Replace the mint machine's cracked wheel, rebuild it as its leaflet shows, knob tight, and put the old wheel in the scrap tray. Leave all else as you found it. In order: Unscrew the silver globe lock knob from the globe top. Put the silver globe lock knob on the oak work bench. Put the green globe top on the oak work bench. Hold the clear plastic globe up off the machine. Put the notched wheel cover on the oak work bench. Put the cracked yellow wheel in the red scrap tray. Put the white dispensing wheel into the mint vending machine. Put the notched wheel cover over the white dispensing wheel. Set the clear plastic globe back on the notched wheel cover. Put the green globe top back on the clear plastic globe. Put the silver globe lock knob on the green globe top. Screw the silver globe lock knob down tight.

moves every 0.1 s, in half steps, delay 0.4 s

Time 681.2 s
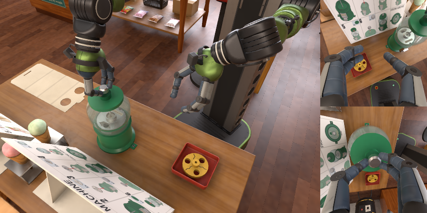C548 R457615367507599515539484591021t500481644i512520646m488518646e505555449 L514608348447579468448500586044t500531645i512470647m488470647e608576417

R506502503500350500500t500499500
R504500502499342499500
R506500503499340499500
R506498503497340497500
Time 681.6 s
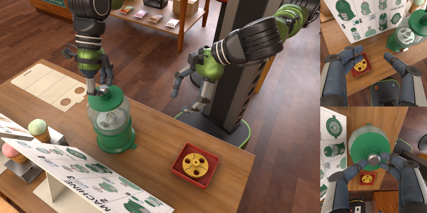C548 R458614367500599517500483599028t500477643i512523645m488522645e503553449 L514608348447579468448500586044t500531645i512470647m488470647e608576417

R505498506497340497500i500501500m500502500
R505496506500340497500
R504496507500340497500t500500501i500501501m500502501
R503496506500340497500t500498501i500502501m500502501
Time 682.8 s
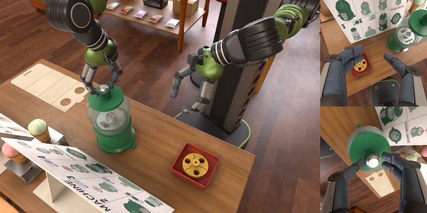C548 R457615368489598487437483424035t500474645i512525646m488526646e496534434 L514608348447579468448500586044t500531645i512470647m488470647e608576417

R496498504501340501500
R497498503501340501500
R497498503501338501500
R499500501500338503500
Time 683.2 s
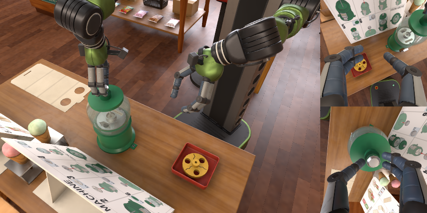C548 R457615368503599483516483403036t500473645i512526646m488526646e500538435 L514608348447579468448500586044t500531645i512470647m488470647e608576417

R499500501500340503500
R500498500498340504500
R500498500498340504500
R500498500497340503500
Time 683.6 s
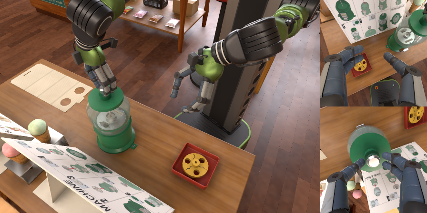C548 R457615367515598491584482448037t500473645i512526646m488526646e504547440 L514608348447579468448500586044t500531645i512470647m488470647e608576417

R500500500497348503500
R499498499497388503500
R497498500497434503500
hold
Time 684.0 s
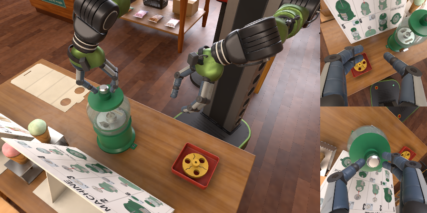C548 R457615367517598505594483530037t500473645i512526646m488526646e506553447 L514608348447579468448500586044t500531645i512470647m488470647e608576417

hold
hold
hold
R503498503500502500500t500504500i500497500m500496500
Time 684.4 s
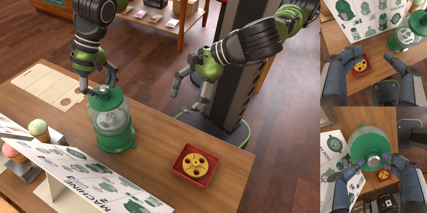C548 R457615367510599512562484577037t500473645i512526646m488526646e506554449 L514608348447579468448500586044t500531645i512470647m488470647e608576417

R503498503500504500500t500511500i500489500m500489500
R503498503500506500500t500508498i500494499m500494499
R500498503500516500500t500502500i500499500m500498500
R500500506501554499500t500504499i500498500m500497500
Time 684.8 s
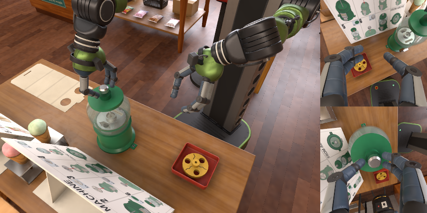C548 R457615367510599512561484578034t500474645i512525646m488525646e506555449 L514608348447579468448500586044t500531645i512470647m488470647e608576417

R500498506501598499500t500518493i500487496m500486496
R500498508500634500500t500531484i500476490m500476490
R500498508500650500500t500535480i500474488m500472487
R500498508500658503500i500476489
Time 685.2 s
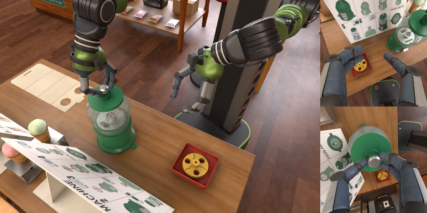C548 R457615367512599511571483568024t500479645i512520646m488520647e506554449 L514608348447579468448500586044t500531645i512470647m488470647e608576417

R503496509501660501500
R504496507501662501500t500532482
R504496507501662501500
R505496506503662500500
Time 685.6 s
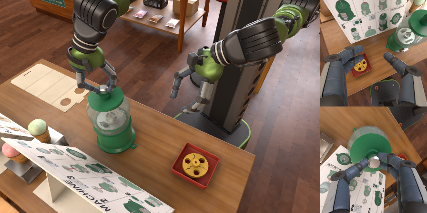C548 R457615368517598499598482498018t500482643i512517645m488518646e506552445 L514609347447579468448500586044t500531645i512470647m488470647e608576417

R505496506503660500500
R507496505503660500500
R507496505503660500500
R507494502501662499500
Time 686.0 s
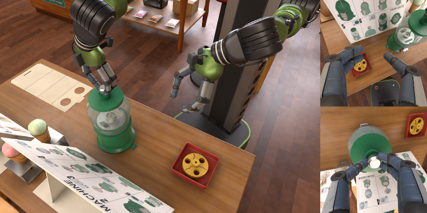C548 R457616368512598487571482432018t500482643i512517645m488518646e503545439 L514608348447579468448500586044t500531645i512470647m488470647e608576417

R507494502501662499500
R506496500500662497500
R506496500500662497500
R504496499499662496500
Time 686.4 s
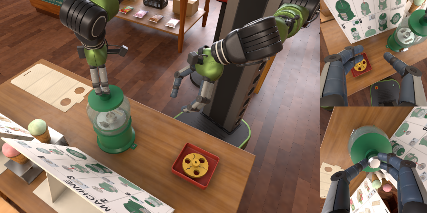C548 R457616368498599483495483402018t500482643i512517645m488517646e499536434 L514608348447579468448500586044t500531645i512470647m488470647e608576417

R503496497497662497500
R503496497497662497500
R502496496497662497500
R500496497497662497500
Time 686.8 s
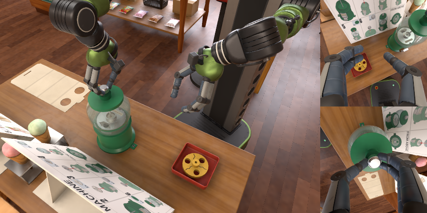C548 R458616368485599491422483439018t500482643i512517645m488517646e496534434 L514608348447579468448500586044t500531645i512470647m488470647e608576417

R500496497496662498500
R499496499497662500500
R497496500497662500500
R497496500497662500500
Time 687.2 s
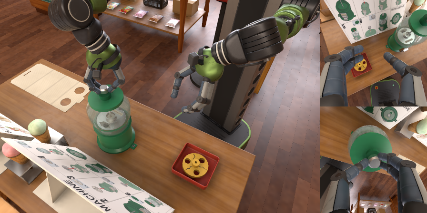C548 R458616367484598507406483529018t500482643i512517645m488517646e497542440 L514608347447579468448500586044t500531645i512470647m488470647e608576417

R496496501496662501500
R497496503496660501500
R496496504497652503500
R497496503497614503500
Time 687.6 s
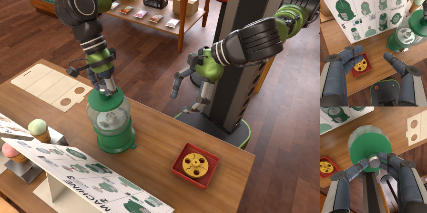C548 R458616367492598516451482585018t500482643i512517645m488517646e500550446 L514609347447579468448500586044t500531645i512470647m488470647e608576417

R500496503497568503500
R500494503
hold
hold
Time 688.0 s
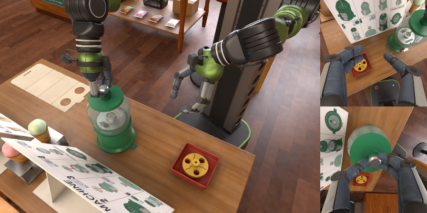C548 R457616367506598517527482595018t500482643i512517645m488517646e504554449 L514609347447579468448500586044t500531645i512470647m488470647e608576417

hold
R501496504500498500500t500525489i500481492m500479491
R501496504500496500500t500509497i500493498m500492498
R501496504500494500500t500499500i500501500m500501500
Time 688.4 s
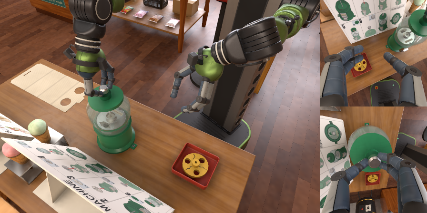C548 R457616367507599515540484590018t500482643i512517645m488517646e505554449 L514609348447579468448500586044t500531645i512470647m488470647e608576417

R501496501500484500500t500498500i500502500m500502500
R503496503500446500500t500498500i500503500m500503500
R504498502500402500500t500497500i500504500m500504500
R506498503500366500500t500494500i500507500m500507500
R507498502500348500500t500493501m500505500
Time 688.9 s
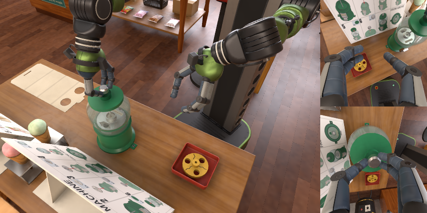C548 R457615367507599515537484592023t500479644i512518646m488519646e505554449 L514608348447579468448500586044t500531645i512470647m488470647e608576417

R507498502497342500500
R507498502496340498500t500499501
R504496502497340497500m500501500
R504496504499340499500
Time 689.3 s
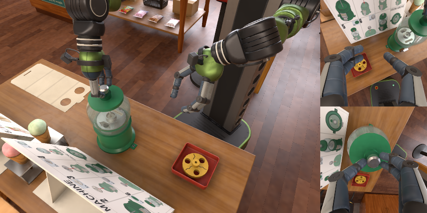C548 R458615367499598518490482598032t500475644i512523646m488524646e502552448 L514608348447579468448500586044t500531645i512470647m488470647e608576417

R503496506500340497500i500500501
R504498507500340497500
R504496507500340497500
R504496507500340497500
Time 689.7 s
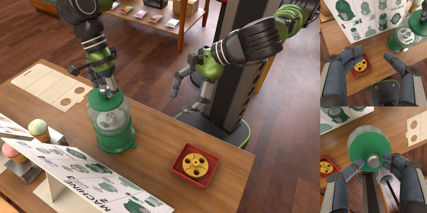C548 R458615367486598510420483557037t500472645i512526646m488526646e498546443 L514608348447579468448500586044t500531645i512470647m488470647e608576417

R503496506501340499500
R501496507501340499500
R501496507503340500500
R500496508503340500500
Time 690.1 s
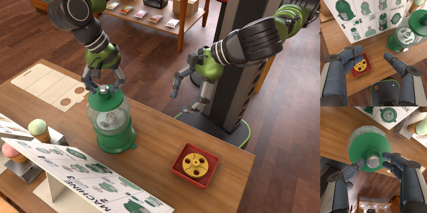C548 R457616368483598496404483477037t500473645i512526647m488527647e495538437 L514608348447579468448500586044t500531645i512470647m488470647e608576417

R501496507503340500500
R500496506503340500500
R498498507503340500500
R497496506501338501500
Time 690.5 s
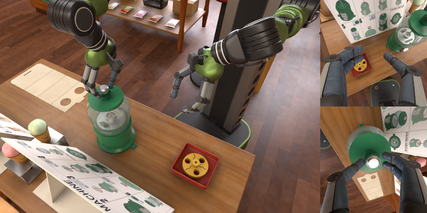C548 R457616368492598485455483413037t500473645i512526647m488527647e496534433 L514608348447579468448500586044t500531645i512470647m488470647e608576417

R498498504501338501500
R499498501500338503500
R499498501500340503500
R499498501500340503500
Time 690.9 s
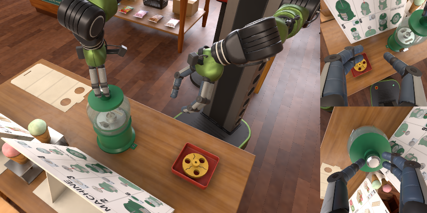C548 R457615368507598484536483408037t500473645i512526647m488527647e501540436 L514608348447579468448500586044t500531645i512470647m488470647e608576417

R499498501500340503500
R500498500500340503500
R500498500497340503500
R500498497497348503500
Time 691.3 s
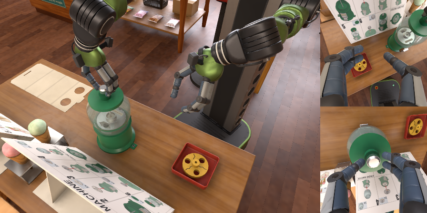C548 R457615367517598496596482478037t500473645i512526647m488527647e505549442 L514608348447579468448500586044t500531645i512470647m488470647e608576417

R499498499497388503500
R499498499497434503500
R499498501
R500498503
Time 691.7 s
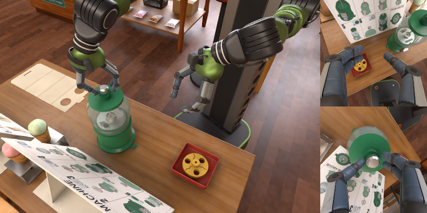C548 R458615367514598510580482558037t500473645i512526647m488527647e506554447 L514608348447579468448500586044t500531645i512470647m488470647e608576417

hold
hold
R501498504500502500500t500504500i500495500m500496500
R501498504500504500500t500511500i500489500m500488500
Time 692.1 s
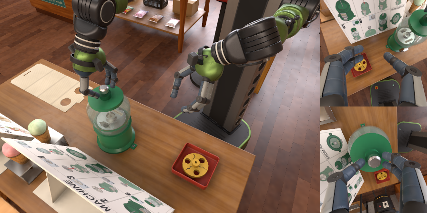C548 R457615367510599513561484578037t500473645i512526647m488527647e506554449 L514608348447579468448500586044t500531645i512470647m488470647e608576417

R501498504500506500500t500509498i500492498m500493499
R500500503500516500500t500502500i500497500m500498500
R501500504500554500500t500504499i500496499m500497499
R500498506500598500500t500518493i500485495m500486495
